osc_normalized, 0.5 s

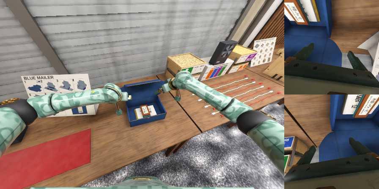R 616 -143 166, 52 29 -80, -49 87 0, 110. L 536 135 163, 59 0 -81, -2 100 -1, 110. Base. Head 0 46. Camera 132 1 620, 69 0 -72, 0 -100 0

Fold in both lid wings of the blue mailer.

[0.012, 0.001, -0.009, -0.003, -0.011, 0.005, -1.00, 0.009, -0.001, -0.003, 0.004, -0.009, -0.001, -1.00, 0.000, 0.000, 0.000, 0.000, 0.000]
